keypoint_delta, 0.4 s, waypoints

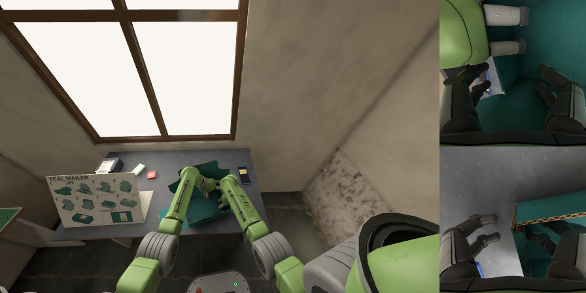R 61 854 360, 5 100 1, -99 5 -14, 44, tips 18 -30 131, 18 30 131, -18 30 131, -18 -30 131. L -10 790 419, 51 85 12, -85 52 -9, 82, tips 18 49 147, 18 -49 147, -18 -49 147, -18 50 147. Base. Camera 868, 0 71 71, 100 0 0

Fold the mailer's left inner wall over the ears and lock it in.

R495500503485502501508499497t500506500i500495500m500495500r500505500 L497491489513490501476516506t500487490i500511490m500512490r500487490 B500500500
